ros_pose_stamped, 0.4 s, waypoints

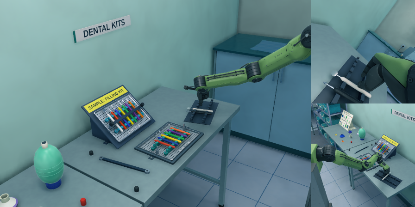R 326 -658 74, -10 -11 -99, -67 -73 14, 6, tips 15 32 125, 15 62 126, 6 43 74, -10 40 66. Base. Camera 1200 779 917, -33 -83 -45, -92 39 -4
pose: {position: {x: 0.3261, y: -0.6575, z: 0.0742}, orientation: {x: 0.930, y: -0.361, z: -0.026, w: 0.067}}
gripper: {position: 0.0057}
thumb: {thumb_x: 0.0148, thumb_y: 0.0318, thumb_z: 0.1249}
index: {index_x: 0.0153, index_y: 0.0616, index_z: 0.1258}
middle: {middle_x: 0.0061, middle_y: 0.0434, middle_z: 0.0739}
ring: {ring_x: -0.0099, ring_y: 0.0404, ring_z: 0.0660}
base: {forward: 0.0000, left: 0.0000, turn_left: 0.000}

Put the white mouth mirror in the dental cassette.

pose: {position: {x: 0.3310, y: -0.6571, z: 0.0727}, orientation: {x: 0.928, y: -0.366, z: -0.028, w: 0.067}}
gripper: {position: 0.0050}
thumb: {thumb_x: 0.0148, thumb_y: 0.0319, thumb_z: 0.1249}
index: {index_x: 0.0151, index_y: 0.0616, index_z: 0.1257}
middle: {middle_x: 0.0057, middle_y: 0.0435, middle_z: 0.0739}
ring: {ring_x: -0.0099, ring_y: 0.0405, ring_z: 0.0656}
base: {forward: 0.0023, left: 0.0000, turn_left: 0.001}
